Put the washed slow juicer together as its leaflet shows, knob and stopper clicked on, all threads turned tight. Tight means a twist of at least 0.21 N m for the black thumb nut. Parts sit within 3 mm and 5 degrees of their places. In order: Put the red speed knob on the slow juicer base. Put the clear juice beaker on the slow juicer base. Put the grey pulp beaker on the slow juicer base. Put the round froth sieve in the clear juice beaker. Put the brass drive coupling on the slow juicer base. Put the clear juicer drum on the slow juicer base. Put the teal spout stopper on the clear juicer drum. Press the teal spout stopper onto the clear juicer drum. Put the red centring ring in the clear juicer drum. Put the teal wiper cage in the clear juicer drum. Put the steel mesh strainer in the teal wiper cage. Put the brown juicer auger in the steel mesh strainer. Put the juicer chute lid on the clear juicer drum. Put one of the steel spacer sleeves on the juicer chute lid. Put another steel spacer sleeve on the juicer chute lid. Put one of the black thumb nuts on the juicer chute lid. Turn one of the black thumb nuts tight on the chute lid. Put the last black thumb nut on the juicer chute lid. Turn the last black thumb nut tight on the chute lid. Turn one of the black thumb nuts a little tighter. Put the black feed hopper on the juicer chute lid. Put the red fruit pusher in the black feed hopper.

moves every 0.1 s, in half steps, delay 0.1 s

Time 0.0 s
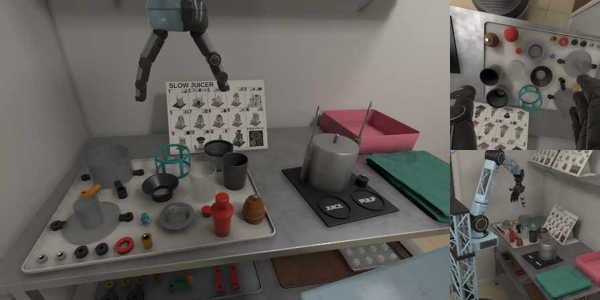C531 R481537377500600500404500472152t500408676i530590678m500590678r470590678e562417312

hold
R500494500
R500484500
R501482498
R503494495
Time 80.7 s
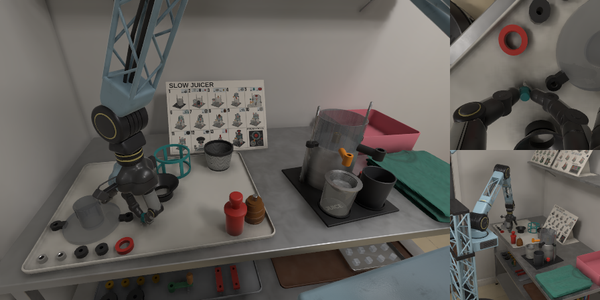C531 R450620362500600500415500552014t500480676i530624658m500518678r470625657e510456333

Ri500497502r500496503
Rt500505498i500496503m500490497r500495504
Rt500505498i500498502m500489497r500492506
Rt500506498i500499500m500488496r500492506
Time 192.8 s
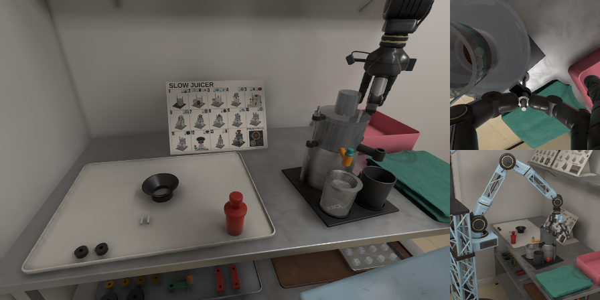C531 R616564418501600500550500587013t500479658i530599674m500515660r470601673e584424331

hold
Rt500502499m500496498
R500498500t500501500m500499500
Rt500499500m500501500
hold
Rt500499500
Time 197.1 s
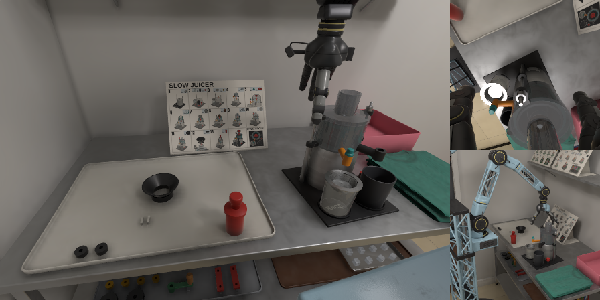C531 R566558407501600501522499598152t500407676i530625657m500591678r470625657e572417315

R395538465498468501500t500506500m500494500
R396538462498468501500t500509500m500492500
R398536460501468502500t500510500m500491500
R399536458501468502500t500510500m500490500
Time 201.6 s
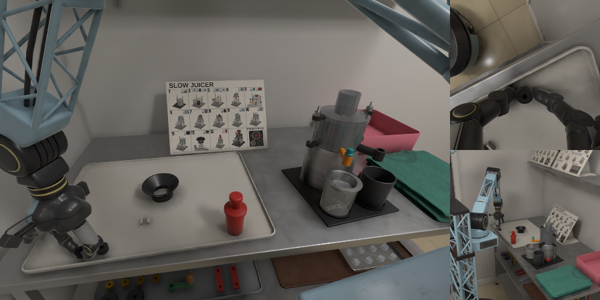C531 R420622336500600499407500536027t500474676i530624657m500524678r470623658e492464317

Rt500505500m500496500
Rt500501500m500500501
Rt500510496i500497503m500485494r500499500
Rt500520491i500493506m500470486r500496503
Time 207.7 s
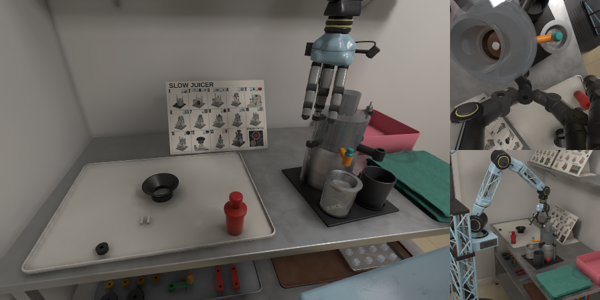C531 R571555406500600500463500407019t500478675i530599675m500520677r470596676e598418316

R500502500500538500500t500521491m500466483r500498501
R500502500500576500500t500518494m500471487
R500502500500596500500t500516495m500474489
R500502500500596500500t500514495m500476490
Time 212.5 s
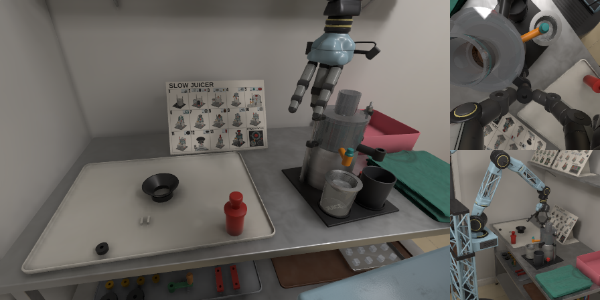C531 R571555405500600499433500426021t500476675i530619662m500521677r470620661e596417316

R500498500500594500500i500492506r500492506
R500498500500592500500i500492505r500492506
R500498500500592500500i500492505r500492505
R500498500500592500500i500492505r500492505
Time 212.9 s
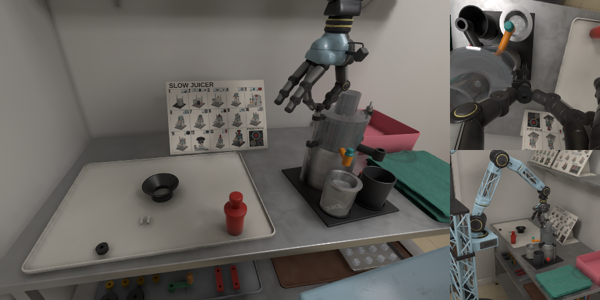C531 R571555406500600500401500483021t500476675i530609669m500520677r470611668e592417315

R500498500500592500500i500492505r500492505
R500498500500592500500i500492505r500492505
R500498500500592500500
R500498500500592500500
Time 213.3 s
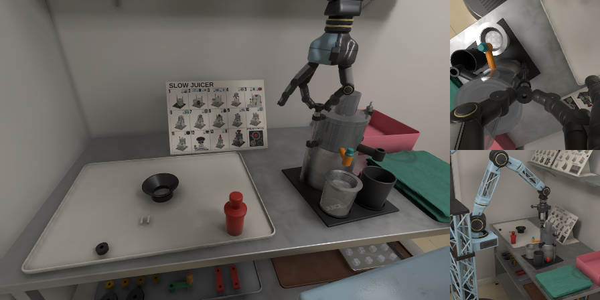C531 R571555406500600500412500547021t500476675i530600674m500520677r470601674e588416315

R500498500500592500500
R499498498500594500500
R499498498500594500500
R498498499500592500500
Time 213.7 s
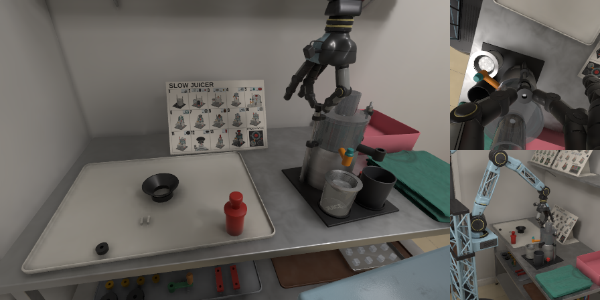C531 R571555406499600500459500591021t500476675i530598675m500520677r470599675e585416314

R498498501500592500500
R498498499500592500500
R498498499500584500500t500509497m500487495
R498496501500552500500t500502499m500496499
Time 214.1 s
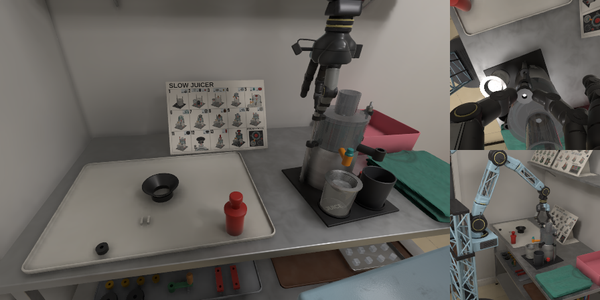C531 R571555406500600500522500597021t500476675i530598675m500520678r470599675e581416313

Rt500499500m500501500
R498498501
R498500501500490500500t500499500
R500502500500460500500t500499500m500500499
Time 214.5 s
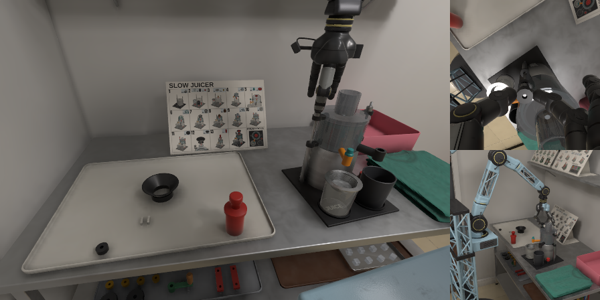C531 R571555406500600500537500593025t500475675i530598675m500522678r470599675e580416313

R500502500500428500500t500496500m500503500
R500502500500410500500
R502500499500406500500
R502500499500406500500t500499500i500513492m500503500r500512492
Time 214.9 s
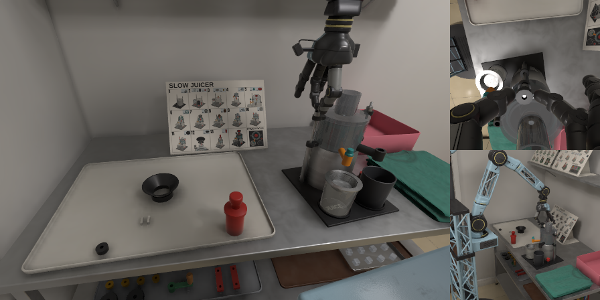C531 R571555406500600500488500599030t500471675i530598675m500525678r470599675e582416314

R500500500500408500500i500519488r500514491
R500500500500408500500i500520487r500515490
R500500500500408500500i500514490r500515489
R500498500500408500500i500509493r500512491
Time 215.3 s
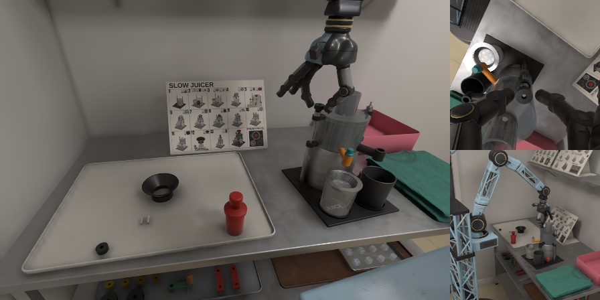C531 R571555406500600500429500571033t500471675i530617663m500527678r470614666e585416314

R500498500500408500500r500508493e524502504
R500500500500408500500i500503497
R502500499500408500500r500501499
R500500500500408500500r500503497
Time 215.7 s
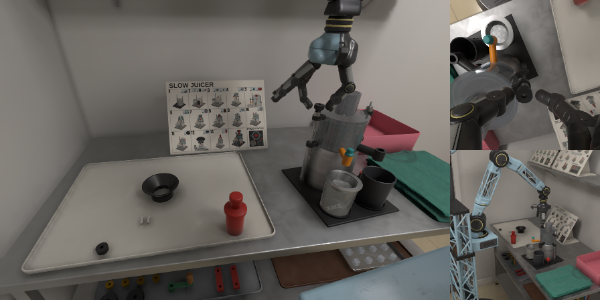C531 R571555406500600500401500513033t500471675i530624658m500527678r470620661e589416315

R500500500500408500500r500503497
R500502500499408498500t500501500m500498500r500504496
R502500499500408500500t500504500m500496500
R500500500500408500500m500496500
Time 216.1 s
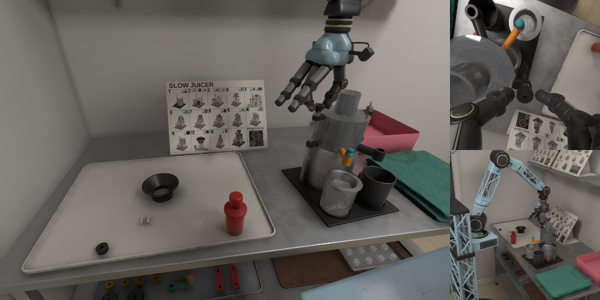C531 R571555406500600499413500450032t500471675i530625657m500526678r470620661e593417315

R500500500500408500500m500496500
R500500500500406500500t500504500m500496500
R500500500500416500500t500500501m500498499
R500500500500450500500t500505499i500496503m500491497r500502498
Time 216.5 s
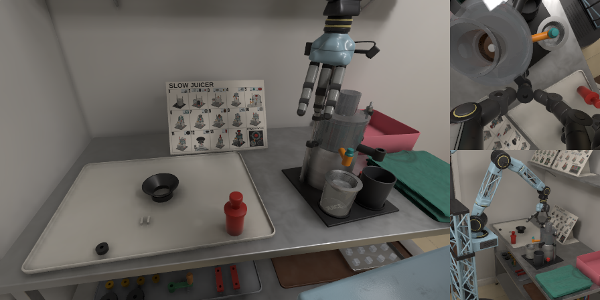C531 R571555406500600499462500407025t500475675i530625657m500523678r470620661e597418316

R500500500500482500500t500509497i500493506m500484494r500498501
Rt500512496i500492506m500481493r500495504
Rt500510496i500492506r500494505
R501498502500502500500t500512496i500492506m500480493r500496503
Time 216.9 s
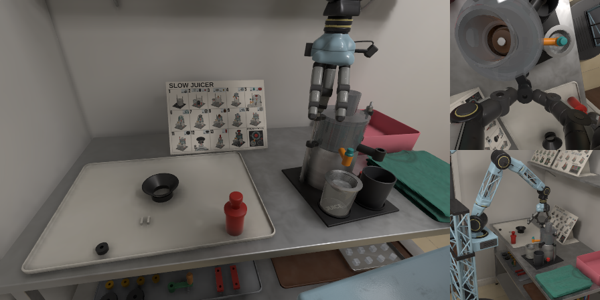C531 R571555405500600499476500403021t500477675i530617663m500521677r470613666e598418316

R501498502500528500500i500492505r500497502
R500498500500564500500i500492505r500497502
R500498500502590499500i500492505r500497502
R500498500502594499500i500492505r500497502
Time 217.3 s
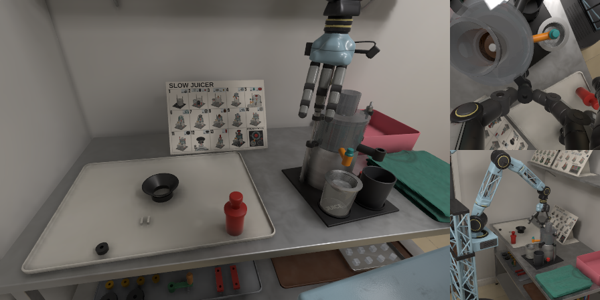C531 R571555406500600499450499413020t500477675i530608669m500520677r470609669e597418316

R500498500500594500500i500492505
R500500500500592500500i500491504
R500500500500592500500
R500498500500592500500
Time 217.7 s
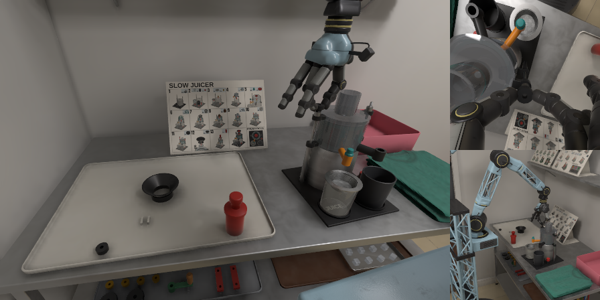C531 R571555406500600500407500463020t500477675i530597675m500520678r470607671e593417315

R500498500500592500500
R500498500500592500500
R500498500500592500500
R500500500500592500500
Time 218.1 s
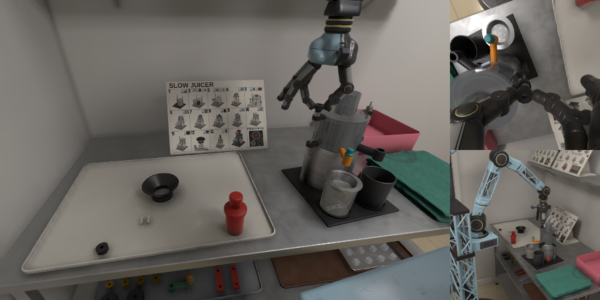C531 R571555406500600500404500527020t500477676i530595676m500520678r470607671e589416315

R500498500500592500500
R499498498500592500500
R500498500500592500500
R498498499500594500500
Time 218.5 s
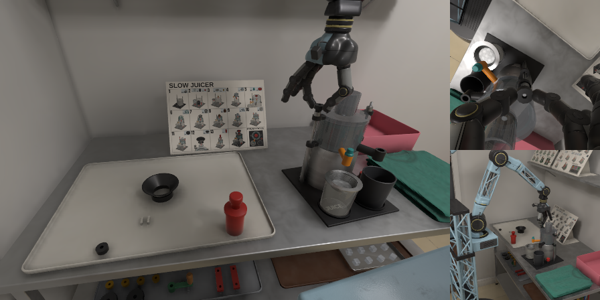C531 R571555406500600500440500580020t500476676i530595676m500520678r470607671e586416314

R498498499500594500500
R498498499500592500500
R498498501500592500500
R498498501500590500500t500511496i500499501m500484493
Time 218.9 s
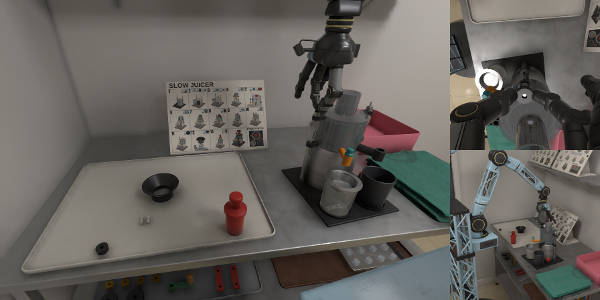C531 R571555406500600500502500600020t500477676i530595676m500520678r470607671e582416314

R498498499500562500500t500504499i500500501m500493498
R498496499500528500500t500499500i500500499m500500501
R498498501i500500499m500501500
R498500501500496500500t500499500
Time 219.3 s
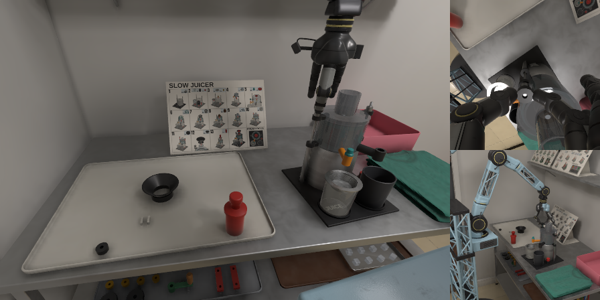C531 R571555406500600500538500593023t500475676i530594676m500522679r470607671e580416313

R500502500500468500500t500499500i500501500m500500499
R500502500500434500500t500497500i500502499m500502500r500501499
R500502500500414500500t500495500i500508496m500505500r500505497
R500500500500408500500i500514492m500506500r500511492
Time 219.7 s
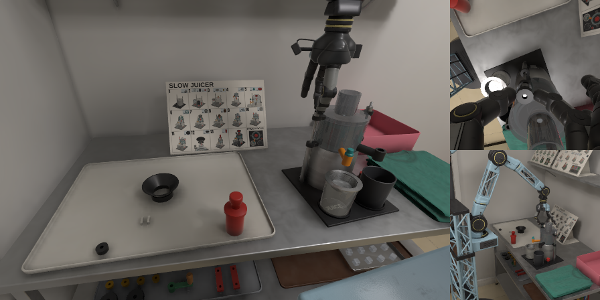C531 R571555406500600500509500600027t500473676i530596675m500524678r470607671e581416314

R500500500500406500500t500498500i500521488m500504500r500511492
R502500499500406500500i500515491m500501500r500509493
R500500500500408500500i500510493r500508493
R500500500500408500500i500509493
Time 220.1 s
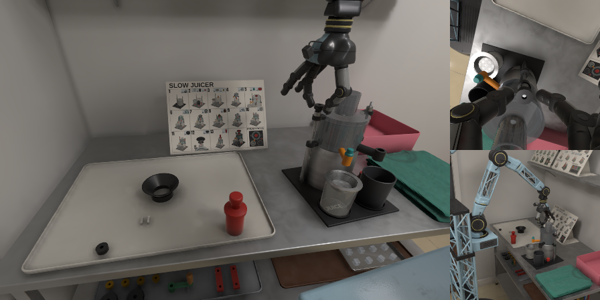C531 R571555406500600500446500584034t500471676i530616664m500528678r470619662e584416314

R500498500500408500500r500504496e524502504
R502500499500408500500
R502500501500408500500r500502499
R500500500500408500500
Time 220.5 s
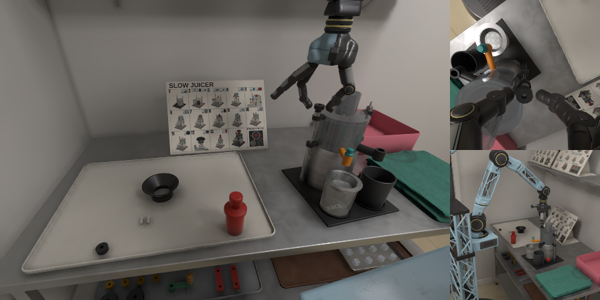C531 R571555406500600500406500534034t500471676i530624658m500528678r470624658e588416314

R498500501500408500500
R500500500500410500500
R502500499500408500500t500501500m500499500
R500500500500408500500t500505500m500495500
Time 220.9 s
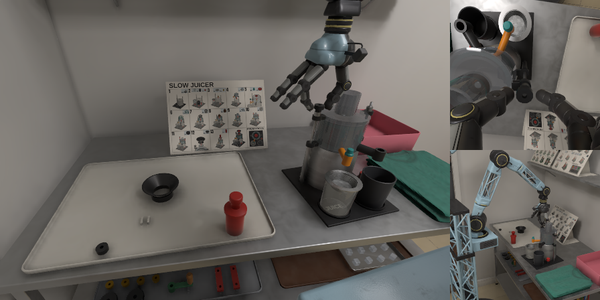C531 R571555406500600500405500470034t500471676i530624657m500528678r470625657e592417315

R500500500500408500500
R500500500500408500500t500505500m500495500
R500500500500406500500t500505500m500495500
R500500500500414500500t500502499m500496499
